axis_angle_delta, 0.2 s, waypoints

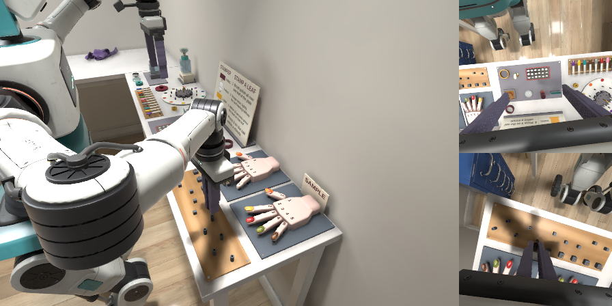R 378 -313 64, -1 0 -100, -10 99 0, 11. L 403 179 269, 0 0 -100, 0 100 0, 128. Base. Camera 214 -725 556, 37 72 -59, 89 -46 0

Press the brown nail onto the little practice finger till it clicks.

right position: 3.4 2.2 0.0; rotation: 0.05 -0.08 1.00 5.5; gripper: 0.0
left position: 0.0 0.0 0.0
base: 0.0 0.0 0.0
